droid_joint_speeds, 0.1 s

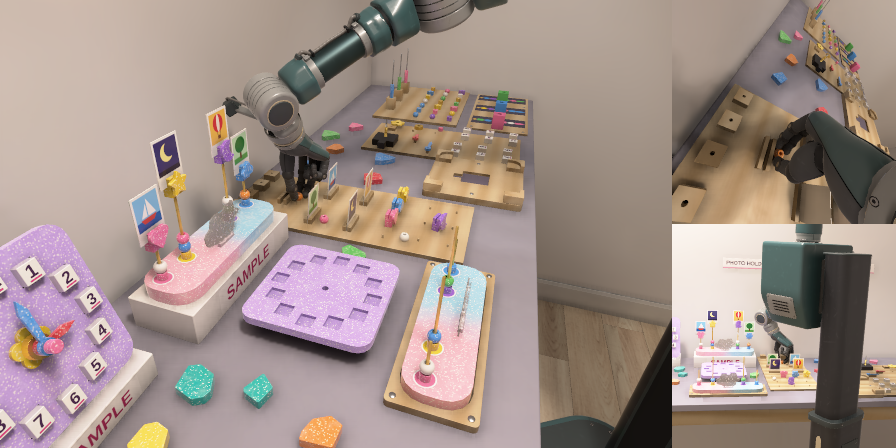R joints 69 39 -100 49 75 -89 149, 553 -410 845, 6 6 -100, -69 -72 -9, 10, tips 15 35 124, 24 61 125, 6 59 125, -10 42 60, -22 41 55. Torso joints 801. Base. Camera 669 381 1255, -20 -83 -52, -97 23 1

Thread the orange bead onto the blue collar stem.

[0.05, 0.05, 0.01, 0.06, -0.01, -0.05, 0.00, 0.93, 0.000, 0.013, -0.008, 0.004, -0.015, -0.002, 0.000, 0.000, 0.000, 0.000, 0.000, 0.000, 0.000, 0.000, 0.000, 0.000, 0.000, 0.000, 0.00]
